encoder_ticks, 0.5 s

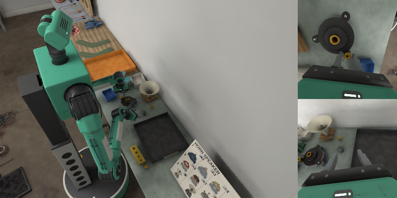R joints -1 28 -55 121 -23 -63 -128, 421 -60 944, 74 20 -64, 26 -97 0, 66. L joints -6 7 -12 111 5 -104 91, 400 205 873, -1 0 -100, -98 22 1, 31. Torso joints 853. Base. Camera 32 -954 2183, 31 59 -75, 88 -47 0
2040,2361,1420,3423,1782,1336,596,66,1975,2123,1911,3314,2108,869,3086,31,853,0,0,2048

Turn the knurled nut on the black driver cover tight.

2041,2360,1420,3423,1782,1335,595,66,1955,1932,2059,3315,1934,879,3589,31,853,0,0,2048
